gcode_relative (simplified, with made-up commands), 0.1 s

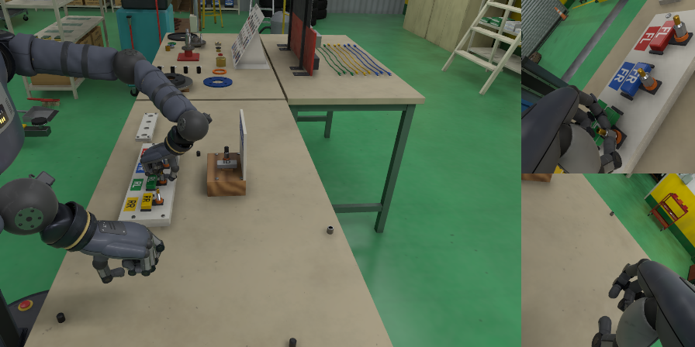R 399 -420 123, 6 1 -100, 96 26 6, 15, tips 17 26 106, 17 68 108, 7 44 74, -10 40 66, -21 39 59. L 449 3 40, -6 2 -100, 82 -57 -6, 3, tips 18 -33 106, 19 -58 107, 7 -45 63, -10 -42 56, -22 -42 51. Base. Camera 475 -926 621, 22 82 -52, 97 -24 3

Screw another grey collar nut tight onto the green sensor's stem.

T1 G91 G1 X0.0 Y0.0 Z0.0 A0.0 B0.0 C0.0 S14.3
T2 G91 G1 X0.4 Y-0.1 Z0.0 A0.0 B0.2 C-4.2 S0.0
